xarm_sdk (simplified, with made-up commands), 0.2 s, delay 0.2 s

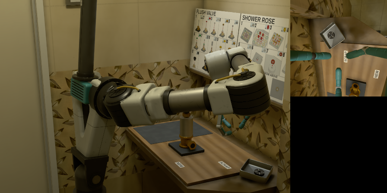R 493 -227 171, 30 -4 -95, -74 63 -26, 39, tips 0 -26 167, 23 13 167, -23 13 167. Camera -503 -1278 727, 49 83 -27, 86 -51 -2
arm.set_servo_cartesian([493.2, -227.2, 170.5, -164.8, 9.4, -127.9])
arm.set_gripper_position(192)
arm.move_thumb(0.0, -25.8, 167.2)
arm.move_index(22.7, 13.4, 167.4)
arm.move_middle(-22.7, 13.0, 167.4)

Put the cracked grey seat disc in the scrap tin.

finish()
